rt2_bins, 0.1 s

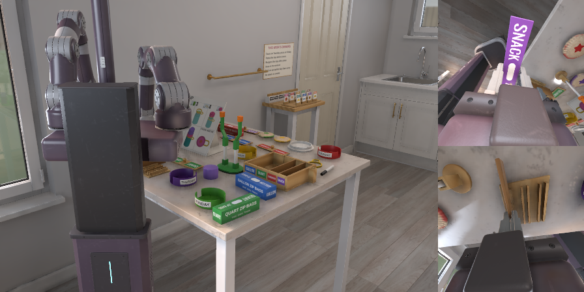R 416 -21 942, 1 1 -100, -72 -70 -1, 5. L 355 211 1070, -1 0 -100, 86 -51 -1, 33. Base. Camera -1260 -354 1555, 95 0 -32, 0 -100 0

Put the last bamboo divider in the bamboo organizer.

0 128 128 139 128 128 128 255 128 128 128 128 128 128 173 128 128 128
